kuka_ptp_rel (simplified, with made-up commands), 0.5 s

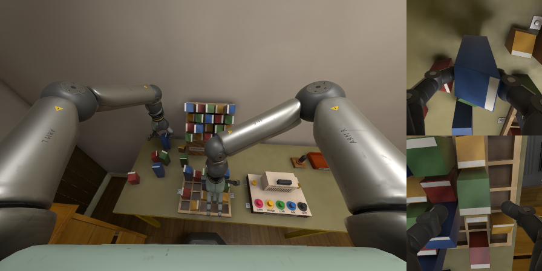R joints 94 12 -120 119 -64 -9 17, 357 -50 125, -1 -3 -100, -100 7 1, 60, tips 0 -40 145, 23 98 133, 0 38 146, -23 98 133. L joints 96 19 -129 59 -59 23 -137, 665 238 145, 0 0 -100, -3 -100 0, 34, tips 0 27 145, 23 -79 145, 0 -25 146, -23 -89 140. Torso joints 848. Base. Camera 136 2 768, 66 0 -75, 1 -100 0

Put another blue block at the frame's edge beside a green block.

R: PTP_REL {A1 4.19, A2 6.41, A3 2.34, A4 2.59, A5 -1.58, A6 3.95, A7 11.01}
R: GRIP(60.7)
R: SET_index({index_x 0.0, index_y 1.5, index_z -2.0})
R: SET_ring({ring_x 0.0, ring_y 2.0, ring_z -1.6})
L: PTP_REL {A1 10.25, A2 5.33, A3 5.58, A4 18.50, A5 -7.32, A6 -3.06, A7 8.60}
L: GRIP(19.0)
